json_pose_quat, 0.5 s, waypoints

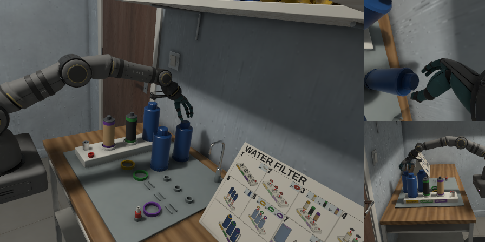R 727 -77 214, 16 -41 -90, 94 35 0, 55, tips 12 5 105, 20 73 105, 5 73 105. Base. Camera 66 -805 608, 61 69 -39, 78 -62 12
{"arm": {"position": [0.727, -0.077, 0.214], "rotation": [0.187, 0.556, 0.799, -0.129], "gripper": 0.055, "thumb": [0.012, 0.005, 0.105], "index": [0.020, 0.073, 0.105], "middle": [0.005, 0.073, 0.105]}, "base": [0.000, 0.000, 0.000]}

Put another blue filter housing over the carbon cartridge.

{"arm": {"position": [0.726, -0.077, 0.188], "rotation": [0.183, 0.556, 0.800, -0.127], "middle": [0.006, 0.072, 0.105]}}
